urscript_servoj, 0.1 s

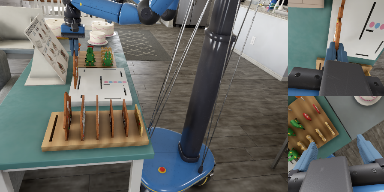R joints 35 -1 117 0 -96 -17, 414 -449 253, 28 -20 -94, -32 -94 10, 94. L joints -18 26 72 -1 -98 -67, 568 61 195, 1 1 -100, -100 -9 -1, 7. Torso joints 816. Base. Camera 378 1033 549, -13 -86 -50, -99 10 9
servoj([0.6084, -0.0187, 2.0447, -0.0041, -1.6805, -0.2990]) # right
rq_move(0) # right
servoj([-0.3108, 0.4525, 1.2605, -0.0101, -1.7104, -1.1747]) # left
rq_move(236) # left
set_torso([0.816])
set_base([0.000, 0.000, 0.0000])

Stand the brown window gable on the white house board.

servoj([0.6083, -0.0195, 2.0459, -0.0036, -1.6807, -0.2989]) # right
servoj([-0.3641, 0.4660, 1.2158, -0.0028, -1.6801, -1.1205]) # left
rq_move(234) # left
set_base([0.000, 0.000, 0.0001])
